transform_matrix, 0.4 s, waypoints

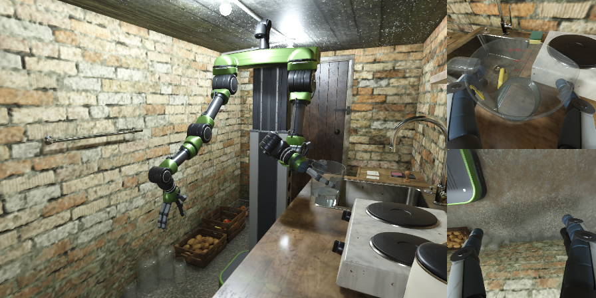R 600 -221 803, 0 0 -100, 100 0 0, 126, tips 0 -75 146, 12 74 147, -12 74 147. L 488 417 1056, -40 79 -46, 91 37 -16, 117, tips 0 68 147, 12 -67 148, -12 -65 147. Camera 1546 558 1326, -87 -47 -16, -47 88 -1
right matrix: 0.000 1.000 -0.003 0.600 1.000 0.000 0.000 -0.221 0.000 -0.003 -1.000 0.803; gripper: 0.126; thumb: 0.000 -0.075 0.146; index: 0.012 0.074 0.147; middle: -0.012 0.074 0.147
left matrix: -0.040 0.915 -0.402 0.488 0.484 0.369 0.793 0.417 0.874 -0.163 -0.458 1.056; gripper: 0.117; thumb: 0.000 0.068 0.147; index: 0.012 -0.067 0.148; middle: -0.012 -0.065 0.147

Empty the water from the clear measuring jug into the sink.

right matrix: 0.000 1.000 -0.001 0.600 1.000 0.000 0.000 -0.221 0.000 -0.001 -1.000 0.803
left matrix: -0.032 0.839 -0.542 0.373 0.512 0.480 0.713 0.454 0.859 -0.255 -0.445 1.059; gripper: 0.102; thumb: 0.000 0.038 0.151; index: 0.012 -0.046 0.152; middle: -0.012 -0.041 0.150
